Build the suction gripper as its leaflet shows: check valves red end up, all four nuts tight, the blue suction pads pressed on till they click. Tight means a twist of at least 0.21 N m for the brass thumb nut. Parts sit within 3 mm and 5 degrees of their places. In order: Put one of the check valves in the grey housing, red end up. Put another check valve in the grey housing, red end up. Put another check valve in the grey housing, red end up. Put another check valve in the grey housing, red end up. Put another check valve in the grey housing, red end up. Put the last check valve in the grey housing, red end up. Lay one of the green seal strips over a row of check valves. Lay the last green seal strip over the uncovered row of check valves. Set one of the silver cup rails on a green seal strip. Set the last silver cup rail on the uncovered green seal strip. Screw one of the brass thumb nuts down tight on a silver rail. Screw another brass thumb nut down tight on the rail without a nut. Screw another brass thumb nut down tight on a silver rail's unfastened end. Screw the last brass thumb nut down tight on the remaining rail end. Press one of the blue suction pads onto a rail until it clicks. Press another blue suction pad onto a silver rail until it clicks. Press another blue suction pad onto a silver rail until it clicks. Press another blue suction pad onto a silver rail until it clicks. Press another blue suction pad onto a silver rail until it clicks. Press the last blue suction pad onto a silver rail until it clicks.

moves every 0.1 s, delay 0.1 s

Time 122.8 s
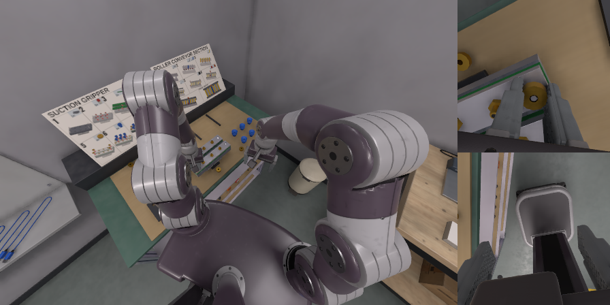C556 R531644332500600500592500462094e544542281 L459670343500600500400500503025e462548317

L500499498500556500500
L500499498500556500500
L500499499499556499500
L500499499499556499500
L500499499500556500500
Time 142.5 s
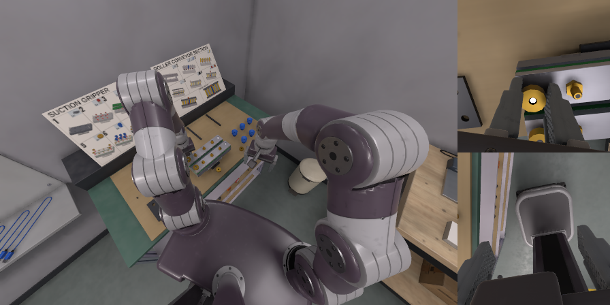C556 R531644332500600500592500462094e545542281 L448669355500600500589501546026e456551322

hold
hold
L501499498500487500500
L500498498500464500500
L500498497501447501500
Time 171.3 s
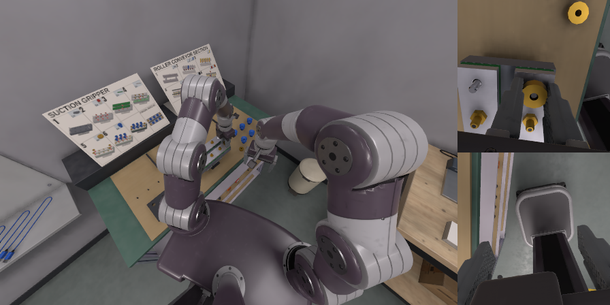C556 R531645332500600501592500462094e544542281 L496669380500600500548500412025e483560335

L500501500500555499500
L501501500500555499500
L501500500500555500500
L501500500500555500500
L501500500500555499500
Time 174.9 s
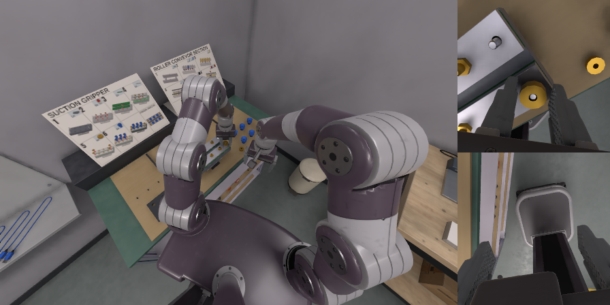C556 R531645332500600500592500462094e544542281 L497670379500600500598500520036e483561335

L501499499500442500500
L500499499500441501500
L500499499500441501500
L501499499500442501500
L500499499500442500500
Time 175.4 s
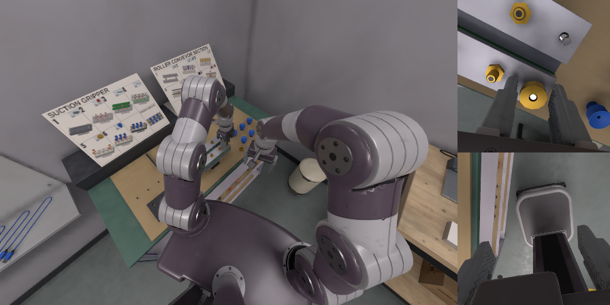C556 R531645332500600500592500462094e544542281 L497670380500600500526500597036e483561335

L500499499500442500500
L500499499500442501500
L500499499500442501500
L500499499500442500500
L500499499500442500500
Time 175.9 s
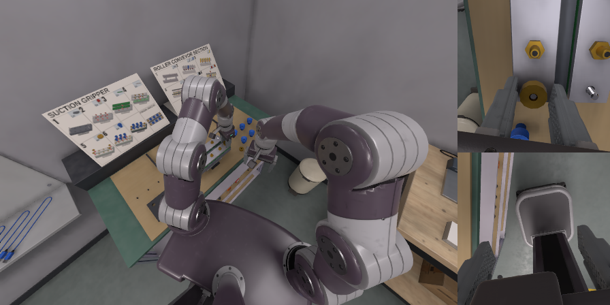C556 R531645332500600500592500462094e544542281 L497670380500600500425500566036e483561335

L500499498500442501500
L500499498500442501500
L501499499500442500500
L501499499501442500500
L500499499500442501500
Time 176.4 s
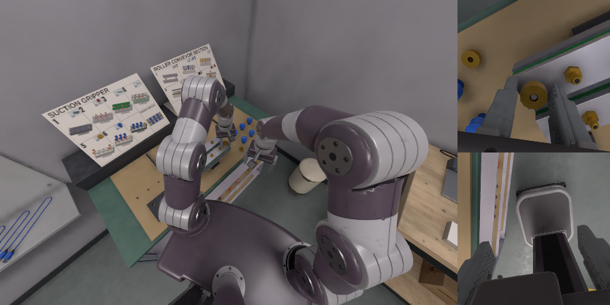C556 R531645332500600500592500462094e544542281 L497670380500600500408500462036e483561335

L500499499500442500500
L500499499501443500500
L500499498500452500500
L501499498500464500464
L501499499500480501500
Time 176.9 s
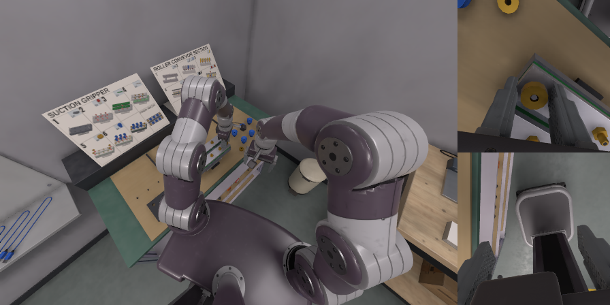C556 R531645332500600500592500462094e544542281 L497670379500600500482500402036e483561335

L500499499500493500500
hold
L500499499500504500500
L500499499500525500500
L500499499500546500500
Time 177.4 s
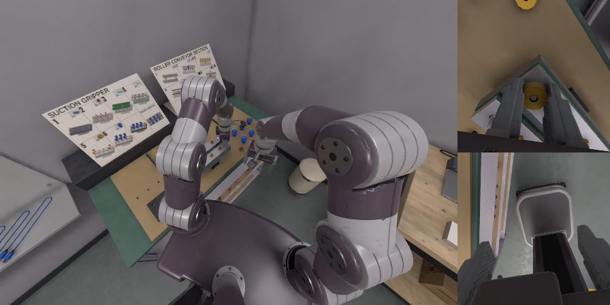C556 R531645332500600500592500462094e544542281 L497670379500600500487500401025e483561335

L500499499500554500500
L500499499500555500500
L500499499500556499500
L500499499500556499500
L501499499500556499500
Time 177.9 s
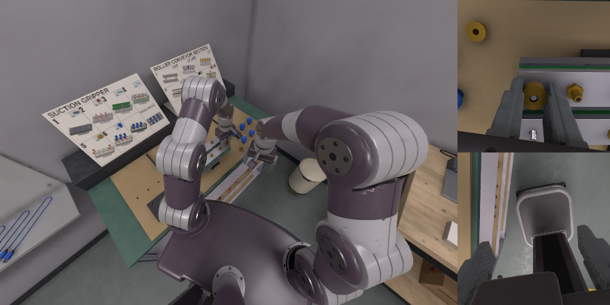C556 R531645332500600500592500462094e544542281 L497670379500600500408500461025e483561335

L501499499500556499500
L501499499500556499500
L501499499500556499500
L501499499500556499500
L501499499500556499500
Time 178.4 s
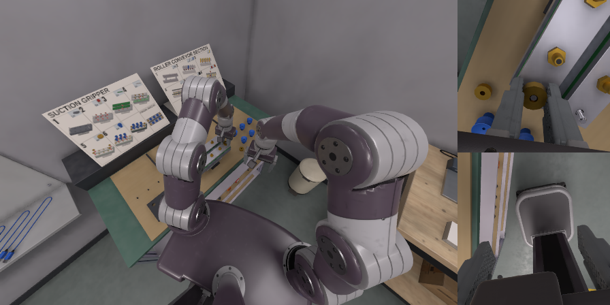C556 R531645332500600500592500462094e544542281 L497670379499600500421499562025e483561335

L501499499500556499500
L501499499499556499500
L501499499499556499500
L501499499500556500500
L501499499500556500500
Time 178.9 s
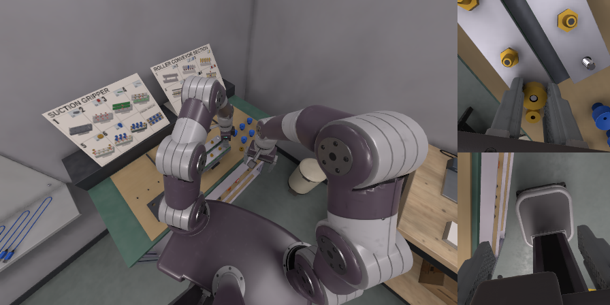C556 R531645332500600500592500462094e545542281 L497670380500600500517500599025e483561335

L501499499500556500500
L501499499500556500500
L501499499500556499500
L501499499499556499500
L501499499499552500500
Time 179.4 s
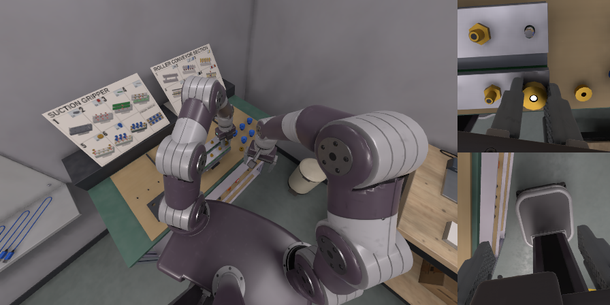C556 R531645332500600500592500462094e545542281 L497670380500600500595500533025e483561335

L501499499500532500500
L501499499500511499500
hold
hold
L501499499500500500511
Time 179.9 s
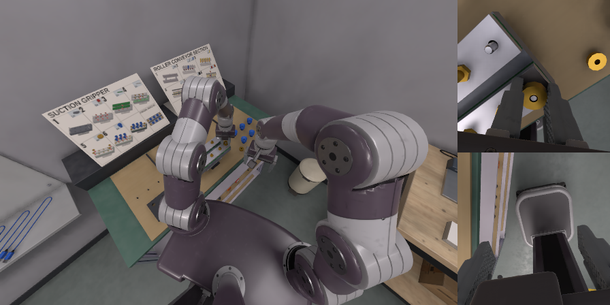C556 R531645332500600500592500462094e544542281 L497670380500600500600500494025e483561335

hold
hold
hold
L500499498500495499500
L500499499500475500500
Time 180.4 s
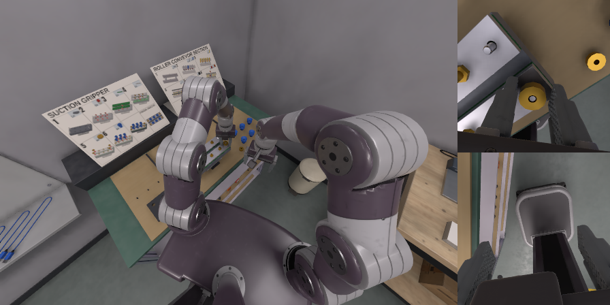C556 R531645332500600500592500462094e544542281 L497670379500600500600500496036e483561335

L500499499500454500500
L500499499500444500500
L500499498500442501500
L500499499500442501500
L501499499500441501500
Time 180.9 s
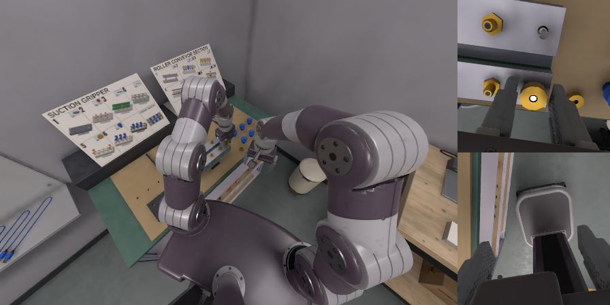C556 R531645332500600500592500462094e544542281 L497670380500600500557500582036e483561335

L501499499500441501500
L500499499500442501500
L500499498500442500500
L500499498500442500500
L500499499500442501500
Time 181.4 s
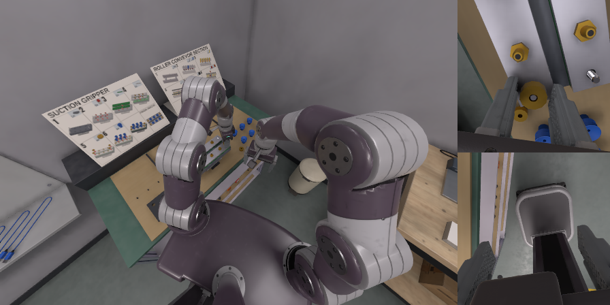C556 R531645332500600500592500462094e544542281 L497670379500600500451500587036e483561335

L500499499500442501500
L501499499500442500500
L501499499501442500500
L500499499500442501500
L500498498500442500500
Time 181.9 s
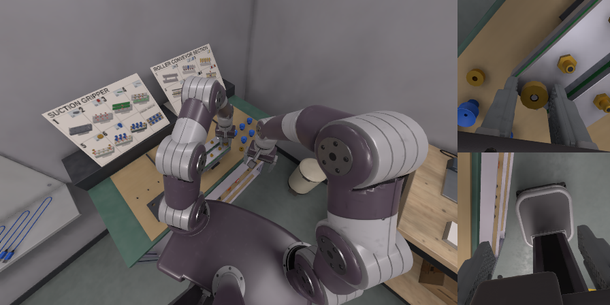C556 R531645332500600500592500462094e544542281 L497670380500600500400500494036e483561335

L500498499500442500500
L500499499500442500500
L500499499500442501500
L501499498500443501500
L501499499501452500500
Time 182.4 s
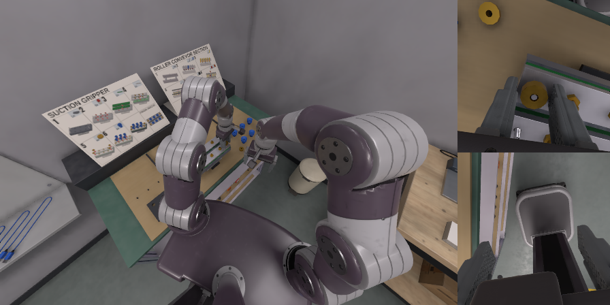C556 R531645332500600500592500462094e544542281 L497670379500600500460499408036e483561335

L500499499501464500464
L500499499500480500500
L500499499500493500500
hold
L501499499500504500500
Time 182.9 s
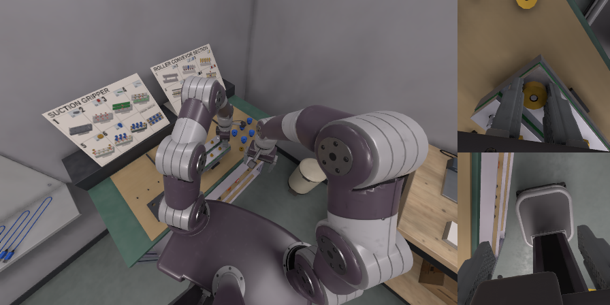C556 R531645332500600500592500462094e544542281 L497670380500600500494500400025e483561335

L501499499500524500500
L501499499500546500500
L501499499500555500500
L501499499500556500500
L501499499500556499500
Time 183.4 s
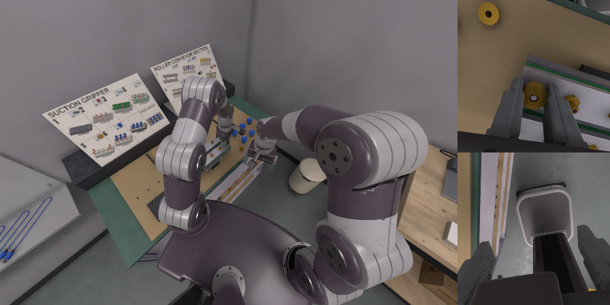C556 R531645332500600500592500462094e545542281 L497670380500600500425500434025e483561335

L501499499500556499500
L501499499500556499500
Re500501500 L501499499500556499500e501498504
L501499499500556499500
L501499499500556499500
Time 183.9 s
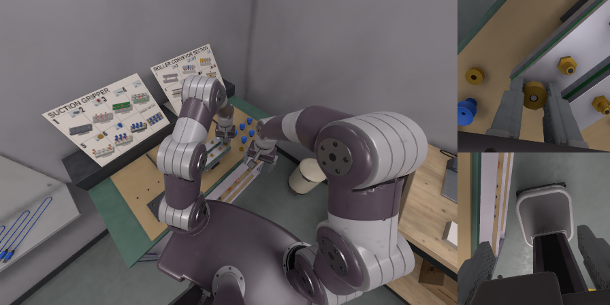C556 R531645332500600500592500462094e545542281 L497670380500600500406500534025e483561335

L501499499500555499500
L500499499500555500500
L500499499500556500500
L500499499500556500500
L500499499499556500500
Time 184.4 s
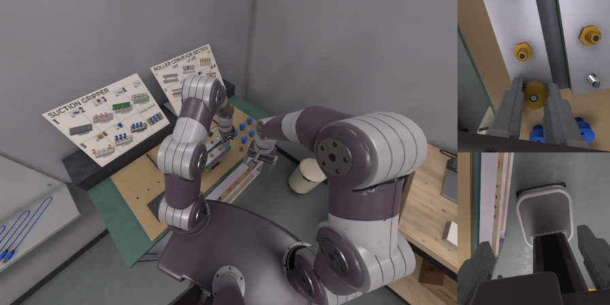C556 R531645332500600500592500462094e544542281 L497670380500600501484499599025e483561335

L500499499499556499500
L500499499500556499500
L500499499500556500500
L500499499500556500500
L501499499500556500500
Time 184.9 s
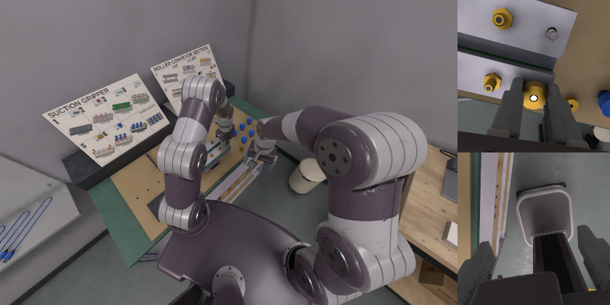C556 R531645332500600500592500462094e544542281 L497670379500600500579500561025e483561335

L501499499500556499500
L500499499500552499500
L500499499500532499500
L501499499500511500500
hold
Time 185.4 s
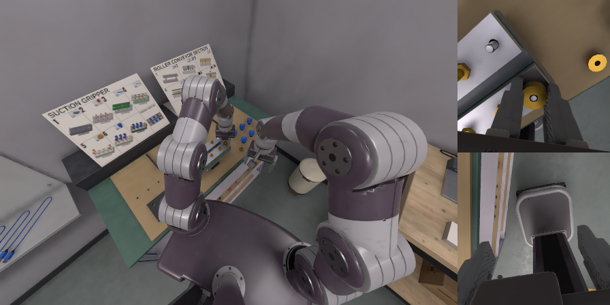C556 R531645332500600500592500462094e544542281 L497670379499600500600501494025e483561335

hold
L501499499500500499511
hold
L500499499500496500500
L500499499500475500500
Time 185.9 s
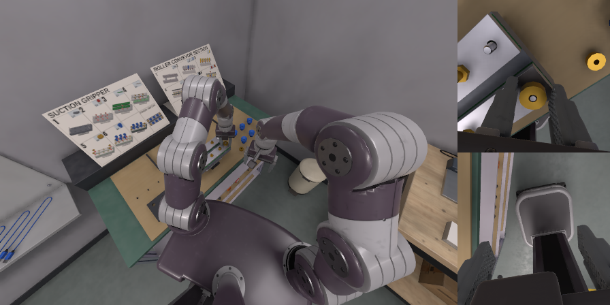C556 R531645332500600500592500462094e544542281 L497671380500600500600500496036e483561335

L500499499500453500500
L500499499500444501500
L500499499500442501500
L501499499500442501500
L501499498500442501500
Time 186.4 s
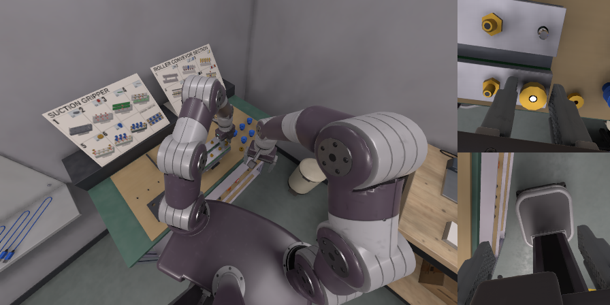C556 R531645332500600500592500462094e544542281 L497671380500600500556500583036e483561335

L500499498500442500500
L500499499501442500500
L500499499500441501500
L500499499500442501500
L501499499500442500500
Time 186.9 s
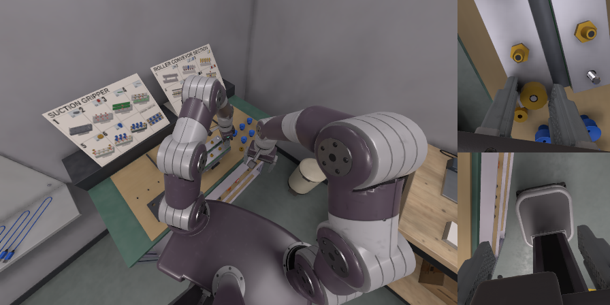C556 R531645332500600500592500462094e544542281 L497671380500600500451500587036e483561335

L501499499500442500500
L500499499500442500500
L500499499500442501500
L500499498500442501500
L501499499500442500500
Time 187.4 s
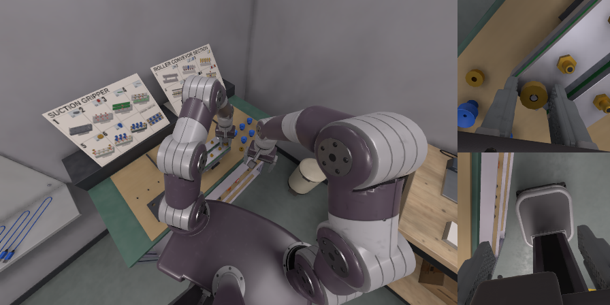C556 R531645332500600500592500462094e544542281 L497671380500600500400500494036e483561335

L500499499500442500500
L500499499500442500500
L500499498501442501500
L500498498501441501500
L501498499500442500500
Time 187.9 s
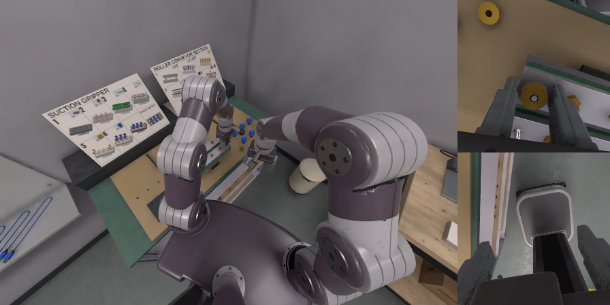C556 R531645332500600500592500462094e544542281 L497671379500600500461500408036e483561335

L501499499500442500500
L500500499500442500500
L500499499500444501500
L500499499500458501500
L501499498501474500464
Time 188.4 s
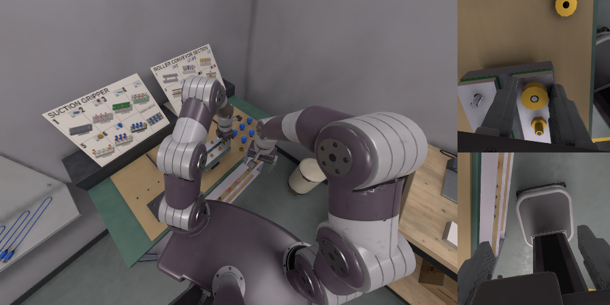C556 R531645332500600500592500462094e544542281 L497671380500600499557500418036e483561335

L500499498501487500500
hold
L500499499
L500499499500504500500
L500499499500525500500
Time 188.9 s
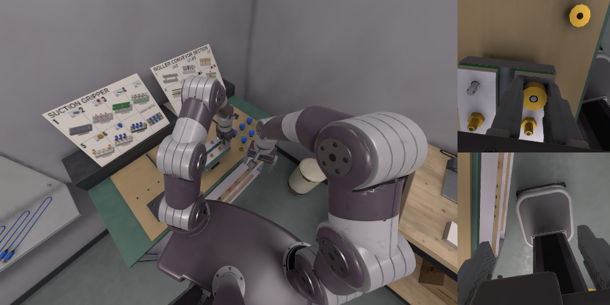C556 R531645332500600500592500462094e544542281 L497671380500600500565500424025e483561335

L500499499500547500500
L500499499500556500500
L500499499500558500500
L500499499500558500500
L500499499500558499500
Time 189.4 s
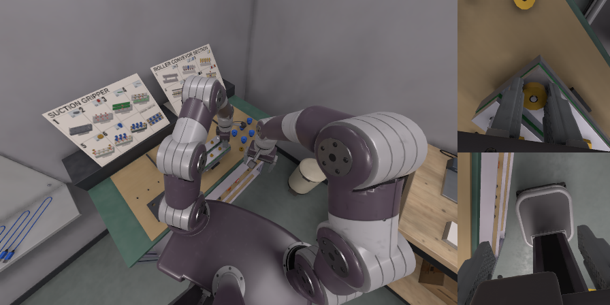C556 R531645332500600500592500462094e544542281 L497671379500600500470500405025e483561335

L500499499500558499500
L500499499500558500500
L500499500500558500500
L500499500500558500500
L500499500500558499500
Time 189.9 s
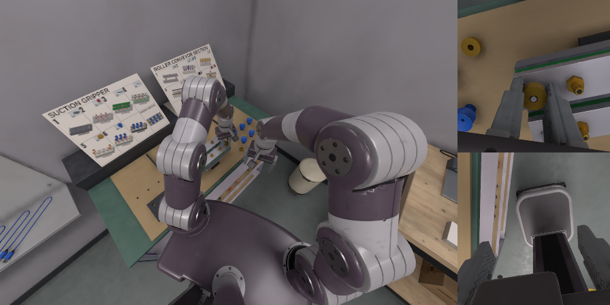C556 R531645332500600501592500462094e544542281 L497671380500600500401500485025e483561335

L500499500500558499500
L501499500500558500500
L501499500500558500500
L501499500500558499500
L501499500500558499500
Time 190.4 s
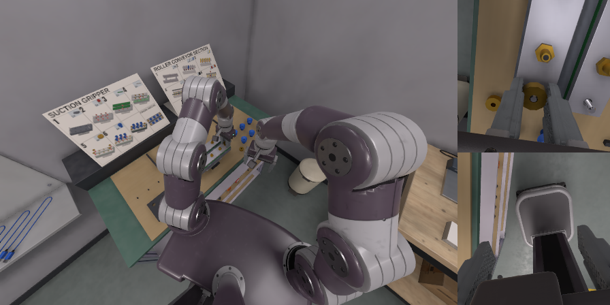C556 R531645332500600500592500462094e545542281 L497671380500600500442500582025e483561335

L501499499500558500500
L501499499500554500500
L501499499499534500500
hold
hold
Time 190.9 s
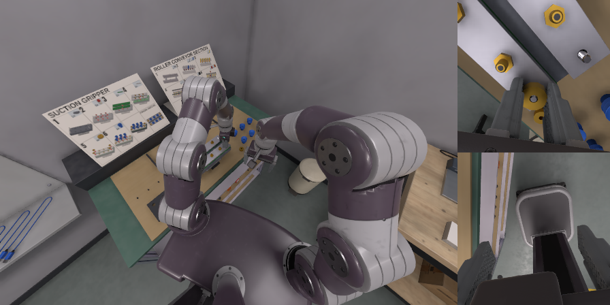C556 R531645332500600500592500462094e545542281 L497671380500600500512500599025e483561335

hold
L501499499500514500500
L501499499500528500500
L501499499500533500500
L501499499500531500500
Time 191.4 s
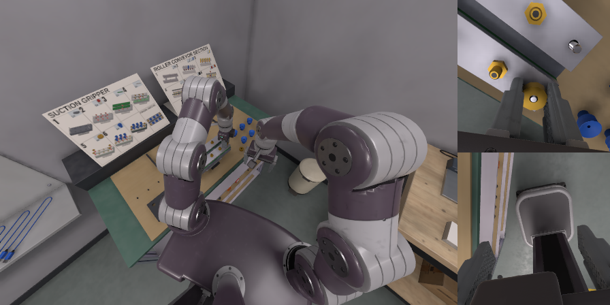C556 R531645332500600500592500462094e545542281 L497671380500600500543500590025e483561335

L501499499500520500500
hold
hold
L500499499500516500500
L500499499500529499500
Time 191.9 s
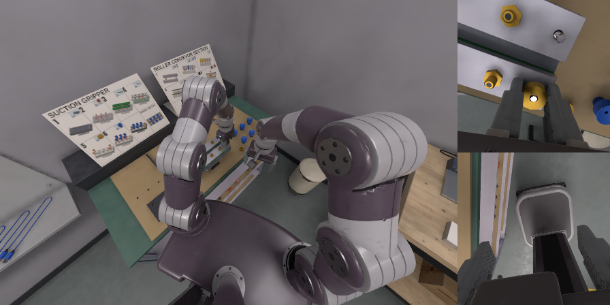C556 R531645332500600500592500462094e544542281 L497671380500600500563500578026e483561335

L501499499500534499500
L501499499500532500500
L501499499500520500500
hold
hold
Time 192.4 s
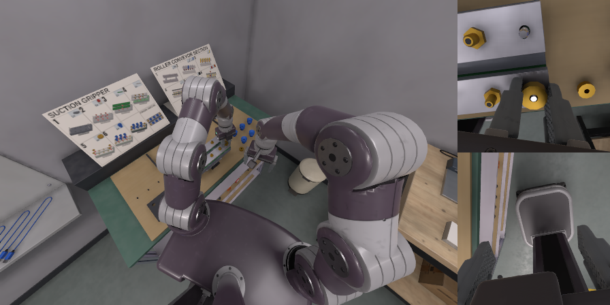C556 R531645332500600500592500462094e545542281 L497671380500600500589500545026e483561335

hold
L500499499500500500510
hold
hold
hold
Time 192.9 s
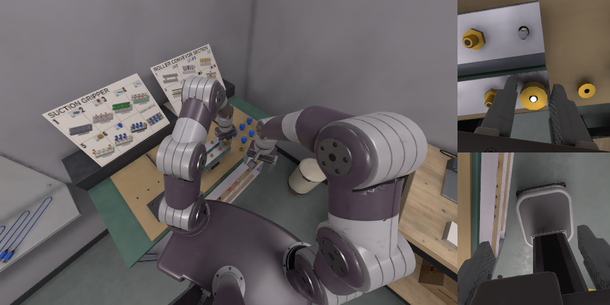C556 R531645332500600500592500462094e544542281 L497671379500600500589500545036e483561335

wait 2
L501488499
L502477499500497500500
L506476500500483500500
L510481501500467501508
L514489502500456501500
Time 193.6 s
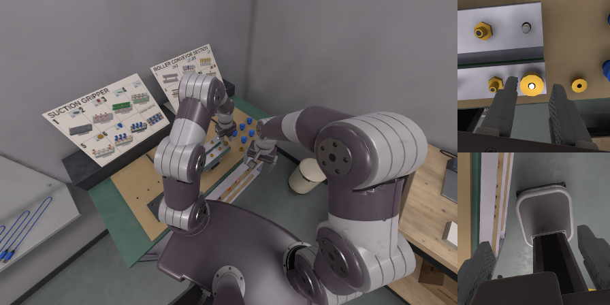C556 R531645332500600500592500462094e545542281 L498663380500600500580500560036e483557332

L516496503500451500500
L515501503500450500500
L515503502500450500500
L516504502500450500500
L516506502500450500500
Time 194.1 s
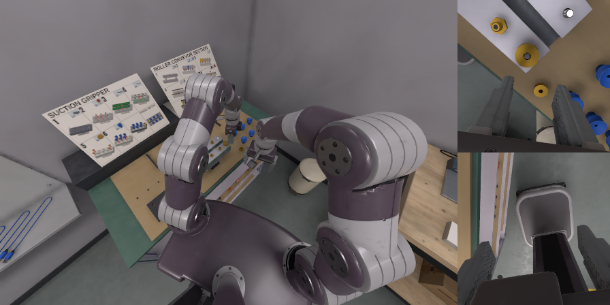C556 R531645332500600500592500462094e544542281 L507662382500600500499500600044e488560333

L516509503500450500500
L515511502500449501500
L515513502501450501500
L515516502501450500500
L515523502500452500500
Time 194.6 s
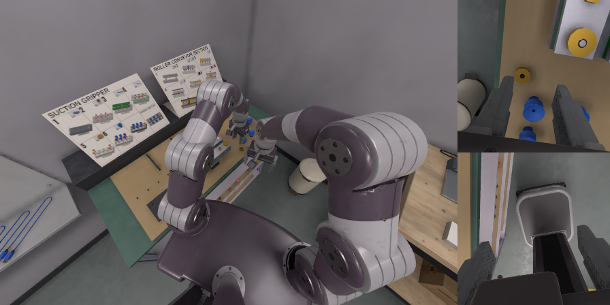C556 R531645332500600501592500462094e544542281 L515669383499600500418499557044e493566337

L513529502501457500500
L508530501501472499500
L504526500501488499500
L501515499
hold
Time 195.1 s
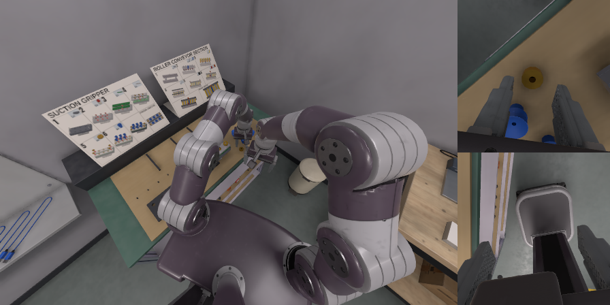C556 R531645332500600500592500462094e544542280 L520683384500600500400500506044e497577341

L500499498500500500500
hold
hold
L500499500
hold
hold
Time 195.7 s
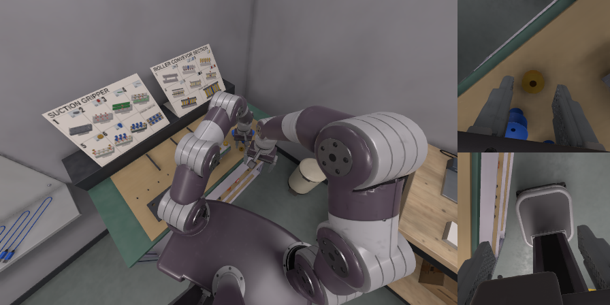C556 R531645332500600500592500462094e544542281 L520684385500600500400500506044e497577341

L500507499
L501515499
L501517499
L501515499
L500509499
